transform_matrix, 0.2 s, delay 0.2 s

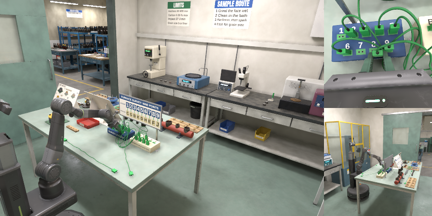R 682 37 89, 57 2 -82, 3 -100 0, 24. Base. Camera -378 -1280 948, 73 58 -36, 63 -77 4
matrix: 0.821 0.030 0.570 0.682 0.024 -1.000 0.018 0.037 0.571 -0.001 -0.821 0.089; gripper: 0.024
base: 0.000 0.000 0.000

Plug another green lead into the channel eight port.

matrix: 0.821 0.030 0.571 0.697 0.024 -1.000 0.017 0.051 0.571 0.000 -0.821 0.092; gripper: 0.000
